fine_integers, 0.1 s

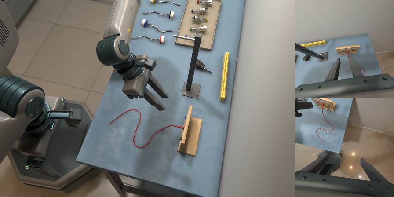R 442 -280 288, 0 0 -100, 0 -100 0, 128. L 667 -43 182, 53 -4 -85, -7 -100 0, 36. Camera 716 -456 931, -11 48 -87, 98 18 -3
44189,-27995,28817,-31401,-1,34,12800,66732,-4274,18215,30003,-1138,8611,3591

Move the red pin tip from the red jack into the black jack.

44186,-27948,28827,-31408,1,21,12800,68922,-5676,15009,29251,-1331,10356,3591
